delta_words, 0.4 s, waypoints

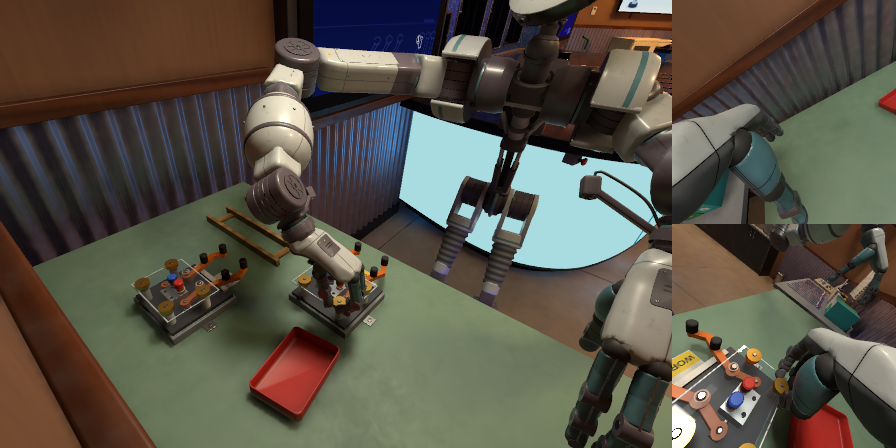R 25 519 483, 4 100 -2, 86 -5 -51, 12, tips 12 41 151, 35 77 154, 8 70 151. L 310 361 219, -1 100 0, 55 0 84, 119, tips 21 14 152, 30 -130 154, 6 -130 154. Base. Camera 600, 2 56 83, 100 -4 0

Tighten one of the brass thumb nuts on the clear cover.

R right 3 up 1 away 6 cw 15 close 12t513529489i496484494m500491496 L right 1 up 2 away 2 tipaway 0i500500500m500500500 B500500500
